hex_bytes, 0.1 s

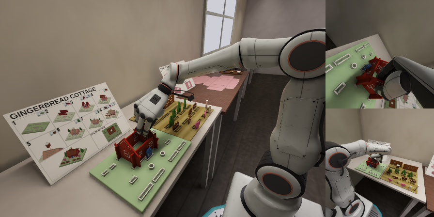R -98 393 551, -38 91 15, -50 -7 -86, 1, tips 21 55 176, 33 78 178, 9 77 178, -14 61 79, -31 60 72. Base. Camera 482, -2 46 89, 100 5 0

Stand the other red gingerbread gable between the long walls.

809805804800800800FFF800800800800800800800800800800800800800800800800800800
